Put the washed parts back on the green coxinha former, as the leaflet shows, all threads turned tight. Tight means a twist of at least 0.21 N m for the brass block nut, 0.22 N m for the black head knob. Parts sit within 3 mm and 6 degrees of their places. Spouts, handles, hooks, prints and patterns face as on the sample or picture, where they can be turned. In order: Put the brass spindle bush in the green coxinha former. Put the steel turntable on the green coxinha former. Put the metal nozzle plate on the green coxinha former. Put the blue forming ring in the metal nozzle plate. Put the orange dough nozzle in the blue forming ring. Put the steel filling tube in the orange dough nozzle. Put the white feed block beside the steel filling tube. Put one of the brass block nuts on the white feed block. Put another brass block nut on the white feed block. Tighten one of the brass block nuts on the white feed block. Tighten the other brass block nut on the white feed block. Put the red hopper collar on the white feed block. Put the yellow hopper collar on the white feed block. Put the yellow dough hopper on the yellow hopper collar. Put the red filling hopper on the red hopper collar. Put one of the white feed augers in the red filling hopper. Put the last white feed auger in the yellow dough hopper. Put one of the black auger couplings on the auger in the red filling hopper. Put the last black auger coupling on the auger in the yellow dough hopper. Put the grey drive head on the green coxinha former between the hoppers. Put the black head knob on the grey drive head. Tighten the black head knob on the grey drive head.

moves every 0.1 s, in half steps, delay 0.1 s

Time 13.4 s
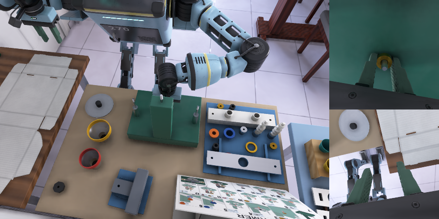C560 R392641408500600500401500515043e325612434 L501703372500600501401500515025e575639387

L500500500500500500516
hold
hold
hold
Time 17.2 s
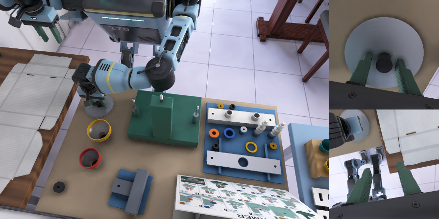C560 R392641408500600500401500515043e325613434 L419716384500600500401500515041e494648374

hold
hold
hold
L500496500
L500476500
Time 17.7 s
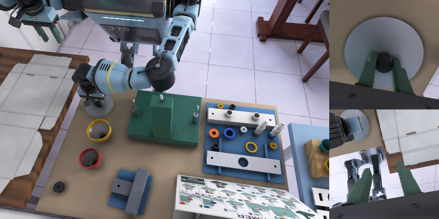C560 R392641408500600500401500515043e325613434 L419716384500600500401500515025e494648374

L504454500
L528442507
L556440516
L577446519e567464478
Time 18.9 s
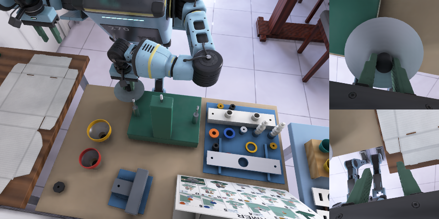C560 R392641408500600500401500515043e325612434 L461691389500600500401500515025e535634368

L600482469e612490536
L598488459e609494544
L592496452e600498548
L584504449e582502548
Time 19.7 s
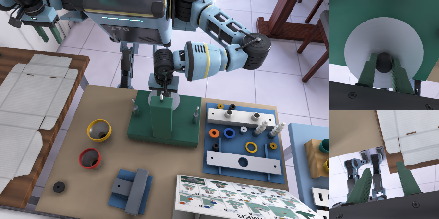C560 R392641408500600500401500515043e325613434 L498690374500600501401500515025e574633385

hold
hold
hold
L499498498
hold
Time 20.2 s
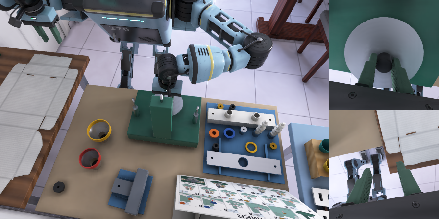C560 R392641408500600500401500515043e325613434 L501692372500600501401500515025e576634387

L500502500
L498508501
L498510501
L500510500
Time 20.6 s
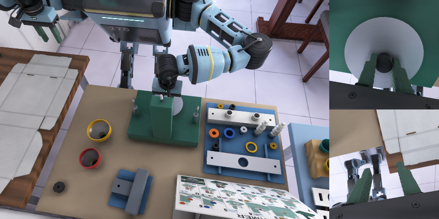C560 R392641408500600500401500515043e325613434 L500693372500600501401500515025e576635387

L500510500
L501510502
L500508500
L500508500
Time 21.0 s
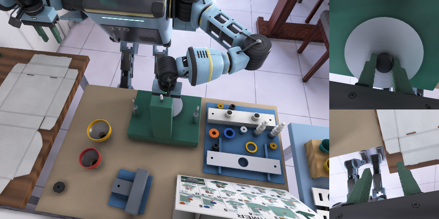C560 R392641408500600500401500515043e325613434 L500695372500600501401500515025e576636387

L500510500
L500510500
L500510500
L500510500
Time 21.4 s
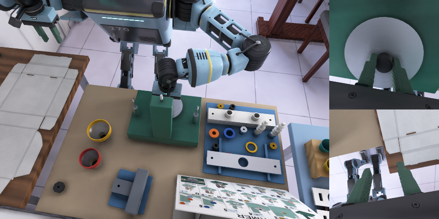C560 R392641408500600500401500515043e325613434 L500697372500600501401500515025e576637387

L500508500
L500508500
L500498500
hold
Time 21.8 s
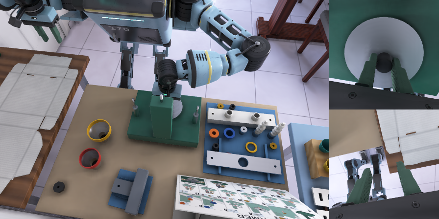C560 R392641408500600500401500515043e325613434 L500699372500600501401500515025e576638387

hold
L500500500
hold
hold
L500500500500500500510
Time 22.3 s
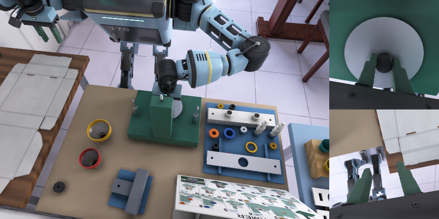C560 R392641408500600500401500515043e325613434 L500699372500600501401500515025e576638387

hold
hold
hold
L500492500
L500470500
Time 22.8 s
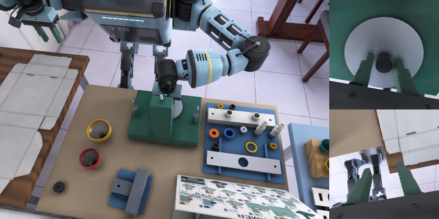C560 R392641408500600500401500515043e325613434 L500699372500600501401500515035e576638387

L513452499
L543448498
L574454494
L593464487
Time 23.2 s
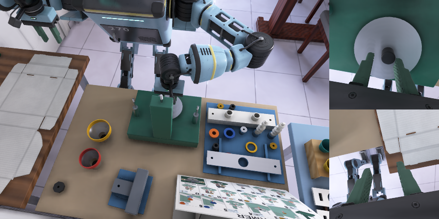C560 R392641408500600500401500515043e325613434 L504690371500600501401500515035e579634390

L602474481
L604482473499500498500
L602488463
L598498454e529492548
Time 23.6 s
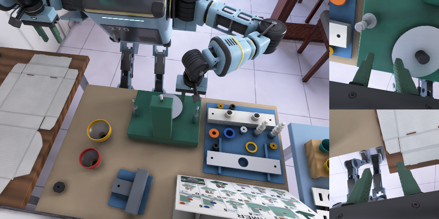C560 R392641408500600500401500515043e325613434 L525684368500600501401500515035e592632405

L594504445
L587510437
L580518430
L572524422
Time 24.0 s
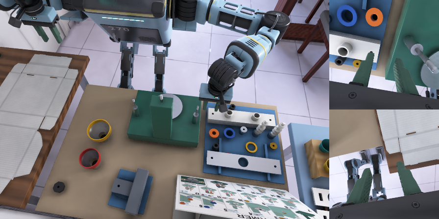C560 R392641408500600500401500515043e325613434 L545684357500600501401500515035e597632413

L567528418
L562532416
L557536414
L551540412
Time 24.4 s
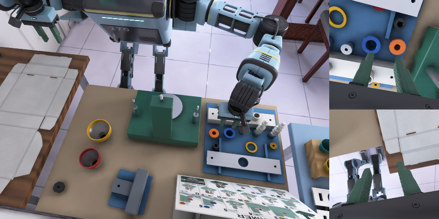C560 R392641408500600500401500515043e325613434 L561690340500600501401499515035e594634409

L547542412e458508444
L543544413
L538544420
L527546439
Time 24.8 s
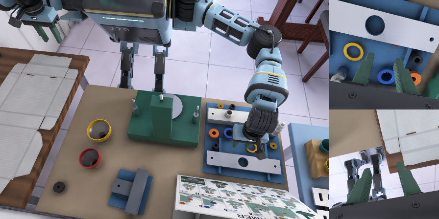C560 R392641408500600500401500515043e325613434 L572699322500600501401499515035e586636397

L516538459
L506522480497498499500
hold
hold
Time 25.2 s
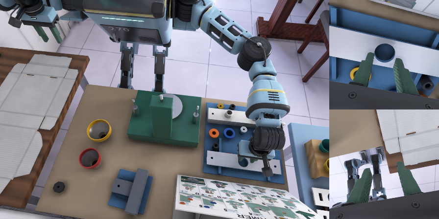C560 R392641408500600500401500515043e325613434 L576706313500600501401500514035e578640389

hold
hold
L500500500500500500478
hold
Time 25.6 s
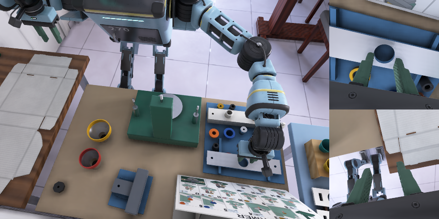C560 R392641408500600500401500515043e325613434 L576706312500600500401500514035e578640389

hold
hold
L499506498
L499522498500502500500
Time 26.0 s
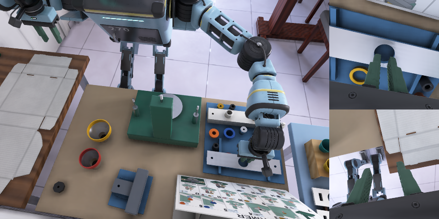C560 R392641408500600500401500515043e325613434 L576706312500600500401500514013e578640389

L499534498
L499534498
L497526499
hold
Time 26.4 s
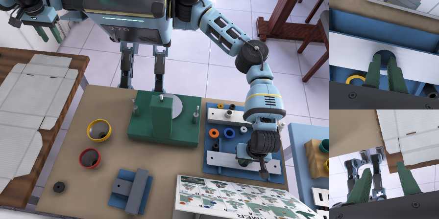C560 R392641408500600500401500515043e325613434 L576713312500600500401500515013e576643388

hold
hold
L503500501500500500509
hold
L500500500
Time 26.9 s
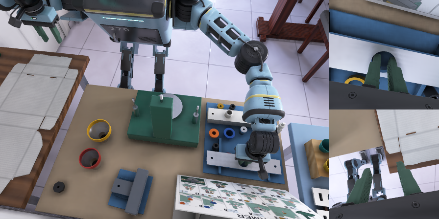C560 R392641408500600500401500515043e325613434 L576713312500600500401500515014e576643388

hold
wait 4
L500492500
L500474500
L497448504
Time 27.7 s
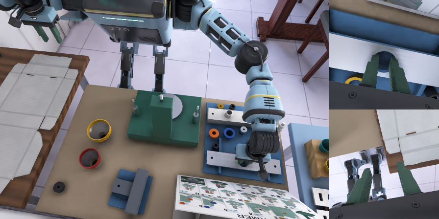C560 R392641408500600500401500515043e325613434 L576713312500600500401500515019e576643388

L493424512e523462516
L486408522
L479402534
L470402545
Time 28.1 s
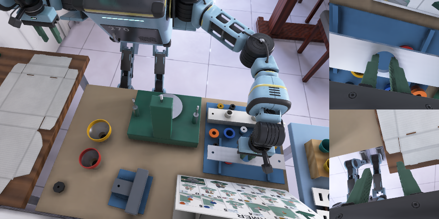C560 R392641408500600500401500515043e325613434 L574699315500600500401500515019e581637391

L466406554
L459412559
L455418563e527474534
L450426568e523476531
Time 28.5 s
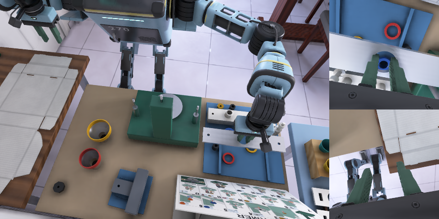C560 R392641408500600500401500515043e325613434 L567680325500600500401500515019e588631399

L444436573e520484528
L435448574e513488523
L427460574e509490515
L419474571e503492505
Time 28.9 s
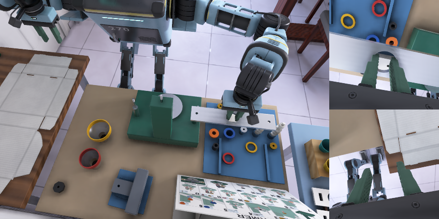C560 R392641408500600500401500515043e325613434 L555666340500600500401501515019e592627406

L412488566e495492494
L403496557
L395502545
L391504531
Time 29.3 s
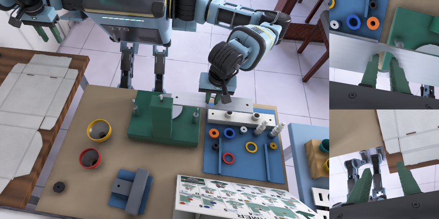C560 R392641408500600500401500515043e325613434 L537663354501600500401501514019e592625405

L389506519
L391508512e436486435
L396510505e434484438
L411512500502500499500e437492446
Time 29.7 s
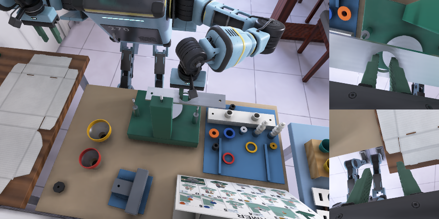C560 R392641408500600500401500515043e325613434 L514664358501600500401501514020e581623393

L433518498e450502459
L457520498e468506475
L479510499e484498490
Le499500498
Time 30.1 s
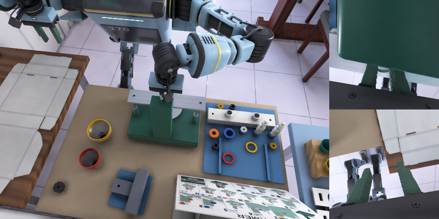C560 R392641408500600500401500515043e325613434 L499668358502600501401501514020e570623383

L500498500
hold
hold
hold
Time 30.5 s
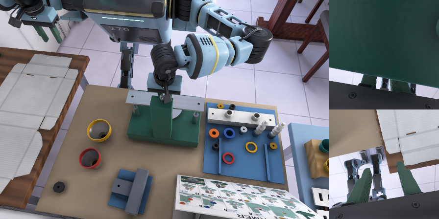C560 R392641408500600500401500515043e325613434 L498669358501600501401501514020e570623383

L500500500
L501504502
L501508502498502501500
L500510500
L500510500
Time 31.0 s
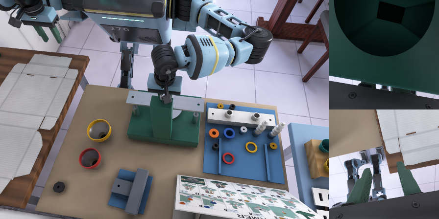C560 R392641408500600500401500515043e325613434 L498670358501600500401501515020e570624383

L500508500
L500508500
L500510500
L500510500
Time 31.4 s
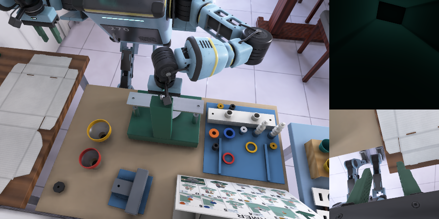C560 R392641408500600500401500515043e325613434 L498673358501600500401501515020e571625383

L500508500
L500508500
L500510500
L500510500
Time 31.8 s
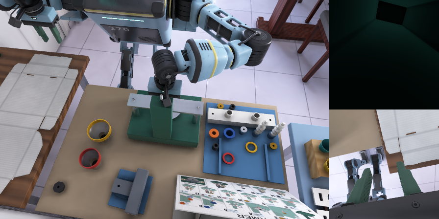C560 R392641408500600500401500515043e325613434 L498675358501600500401501515020e571626383

L500510500
L501510502
L501512502
L500514500
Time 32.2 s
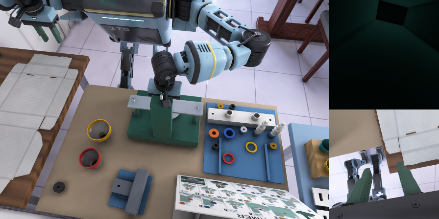C560 R392641408500600500401500515043e325613434 L498677358502600500401502515019e571627383

L500514500
L500492500
L500486500500500500500
L500490500
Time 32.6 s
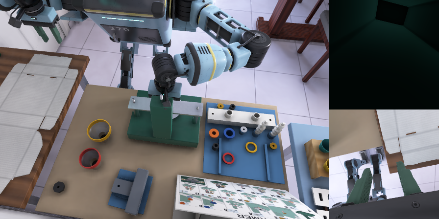C560 R392641408500600500401500515043e325613434 L498678358501600500401501515019e571628383

hold
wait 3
L500494500501500502500
L500496500
L500502500501500506500
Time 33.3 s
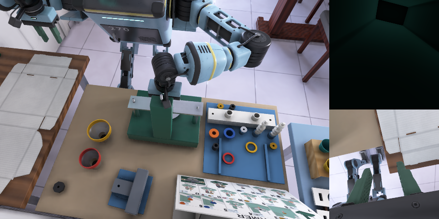C560 R392641408500600500401500515043e325613434 L498677358501600500401501515019e571628383

L500506500499500507500
L500508500
L500508500
L500508500
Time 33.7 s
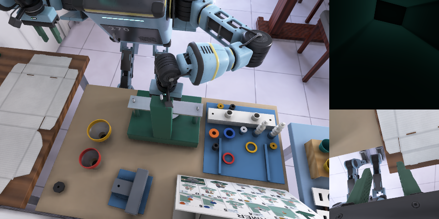C560 R392641408500600500401500515043e325613434 L498679358497600500401497515019e572629384

L500508500
L500508500
L500508500
L500508500
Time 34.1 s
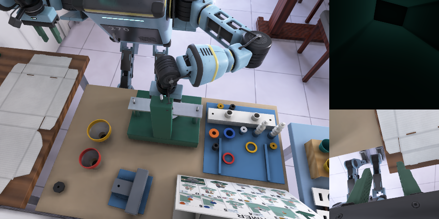C560 R392641408500600500401500515043e325613434 L498681358497600500401497515019e572630384

L500508500
L500508500
L500510500
L498510501
